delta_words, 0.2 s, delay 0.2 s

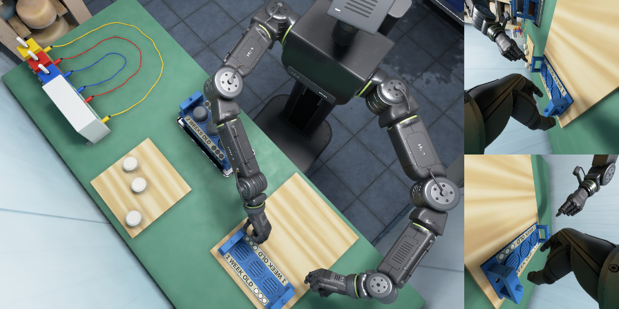R 75 1003 10, -41 76 -50, 78 0 -63, 30, tips 13 10 105, 13 68 105, 5 37 62, -8 34 56, -18 32 50. L 264 1003 -144, -41 77 -50, 77 0 -63, 30, tips 12 -10 105, 13 -68 105, 5 -36 63, -8 -34 55, -18 -33 50. Base. Camera 1123, 1 96 27, 100 -1 0

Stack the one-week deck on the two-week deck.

R left 1 tipaway 0t500500500i500500500m500500500r500499500l500500500 L left 1 tipaway 0 open 1t500500500i500500500m500500500r500500499l500500500 B527565420
